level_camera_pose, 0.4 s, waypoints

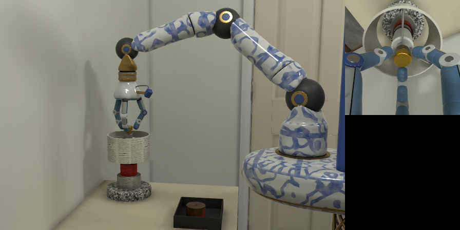R -146 254 1435, 0 100 1, -92 0 -39, 35, tips 0 -26 146, 22 13 146, -22 13 146. Base. Camera 489, 0 15 99, 100 0 0
R463563609500600501408500461035t500500500i500500500m500500500 B500500500

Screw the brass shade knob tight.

R464563609500600500480500402035m500501500
